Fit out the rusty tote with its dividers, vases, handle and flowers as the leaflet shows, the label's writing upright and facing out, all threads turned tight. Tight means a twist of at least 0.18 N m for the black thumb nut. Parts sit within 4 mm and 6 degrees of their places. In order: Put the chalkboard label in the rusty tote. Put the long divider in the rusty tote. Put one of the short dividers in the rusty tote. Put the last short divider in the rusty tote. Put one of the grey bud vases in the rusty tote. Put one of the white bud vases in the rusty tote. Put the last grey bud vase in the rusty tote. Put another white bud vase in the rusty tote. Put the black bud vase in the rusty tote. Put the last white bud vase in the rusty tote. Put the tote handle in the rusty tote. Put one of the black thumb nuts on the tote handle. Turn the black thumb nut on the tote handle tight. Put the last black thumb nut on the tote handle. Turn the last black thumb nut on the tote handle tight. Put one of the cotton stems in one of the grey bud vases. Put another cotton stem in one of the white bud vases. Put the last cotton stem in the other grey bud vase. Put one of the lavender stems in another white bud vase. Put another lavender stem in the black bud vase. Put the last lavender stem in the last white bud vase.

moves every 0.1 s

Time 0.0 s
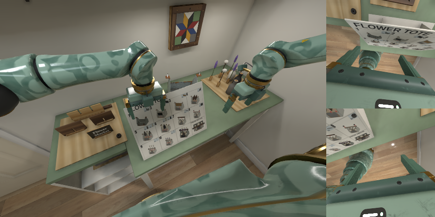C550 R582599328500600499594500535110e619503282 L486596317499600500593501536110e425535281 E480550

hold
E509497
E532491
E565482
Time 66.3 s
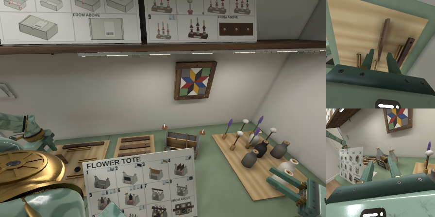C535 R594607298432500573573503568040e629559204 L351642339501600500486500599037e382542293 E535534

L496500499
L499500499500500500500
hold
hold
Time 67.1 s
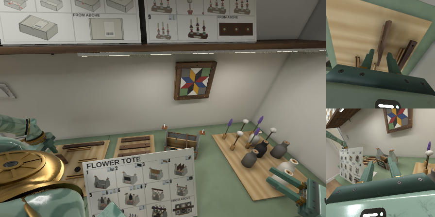C535 R594607298432500573573503568040e629559204 L350648339501600500486500599037e384545295 E535534

L500513501
L500507499
L500503499
hold
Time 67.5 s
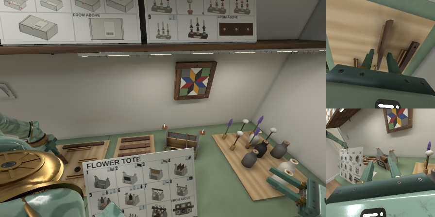C535 R594607298432500573573503568040e629559205 L350650339500600500486500599037e385548298 E535534

hold
L500500500500500500463
hold
hold
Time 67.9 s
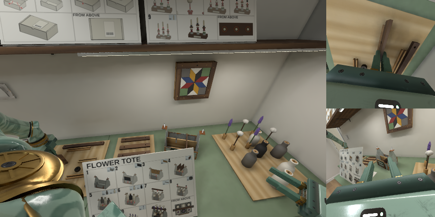C535 R594607298432500573573503568040e629559204 L350651339500600500486500599005e385548298 E535534

hold
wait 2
L500487499
L502475500500501500500
L516471505500506500500
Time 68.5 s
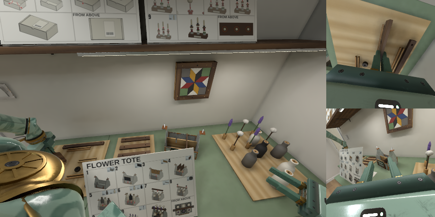C535 R594607298432500573573503568040e629559204 L351644339500600500487500599005e383544295 E535534

L532475511500511500500
L543478515500515500500
L548481516499517500500
L550483515499517500500
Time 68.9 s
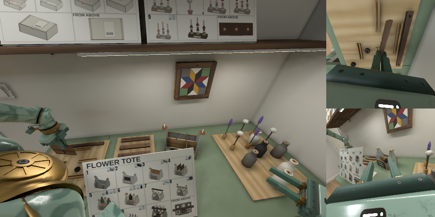C535 R594607298432500573573503568040e629559204 L370635346499600500510500599005e383535291 E535534

L551483513500516499500e501493500
L551483512500516499500e501496500
L551484510500516500500
L552485508500515500500
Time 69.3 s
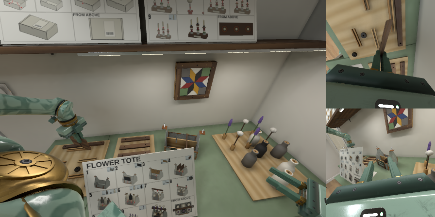C535 R594607298432500573573503568040e629559204 L392628351499600500533500594005e383533292 E535534

L552484506500514499500
L552484504500514499500
L552484501500514500500
L553485499500513500500
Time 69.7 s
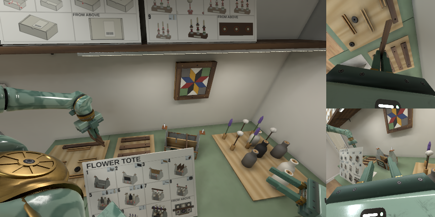C535 R594607298432500573573503568040e629559204 L414621353499600500552500585005e385533295 E535534

L553485498500513499500
L552486496500514499500
L552486495500514500500
L553486493499514500500
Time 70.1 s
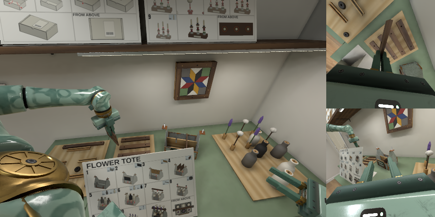C535 R594607298432500573573503568040e629559204 L437615352499600500569500573005e388538302 E535534

L553486492499514500500
L552486491500515499500
L552487491500515499500
L552488490500515500500e528531528
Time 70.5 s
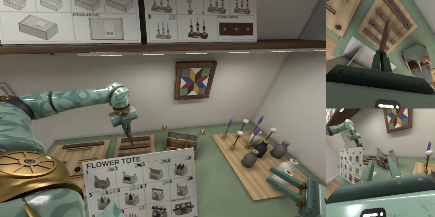C535 R594607298432500573573503568040e629559204 L460610348500600499583500556005e395551312 E535534

L553488490500516500500e534527529
L554488491500517500500e539523529
L554491492500517500500e545521528
L554493494500517500500
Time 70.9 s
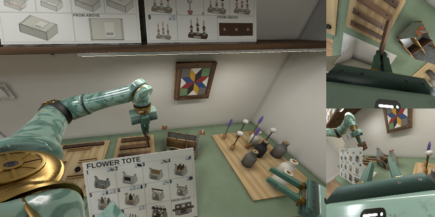C535 R594607298432500573573503568040e629559205 L483606345499600500594501533005e412562325 E535534

L554496496500518499500
L553500501500519499500
L552505506500519500500e548499516
L548512515501518500500
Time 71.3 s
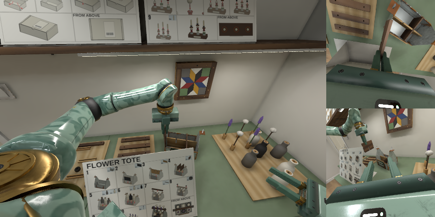C535 R594607298432500573573503568040e629559205 L506607346499600499600501506005e434564334 E535534

L542519523501517499500
L532527530500514499500e533500504
L523531535500511499500e528497503
L515529535501508498500e522501501
